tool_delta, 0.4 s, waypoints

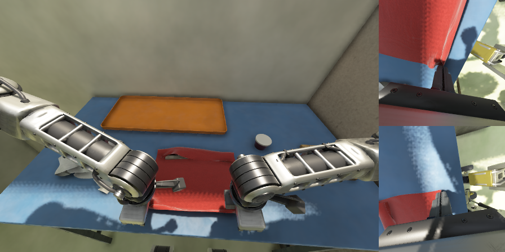R 141 435 109, 17 98 1, -6 2 -100, 2. L -127 435 121, -17 99 3, -6 2 -100, 2. Base. Camera 466, 0 71 70, 100 0 0

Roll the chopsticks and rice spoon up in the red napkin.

R509428446500500500498 L491429448500500500498 B500500500
